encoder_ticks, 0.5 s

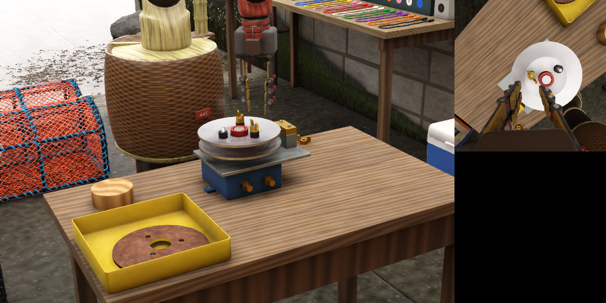R joints 17 30 21 76 0 53 37, 675 -200 209, 1 0 -100, -81 -59 0, 39. Torso joints 265. Base. Camera 1846 -1271 727, -71 59 -37, 65 76 -4
2244,2385,2282,2915,2047,2649,2465,39,265,0,0,2048

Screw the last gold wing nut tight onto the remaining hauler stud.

2129,2264,2334,3055,2047,2578,2277,39,265,0,0,2048
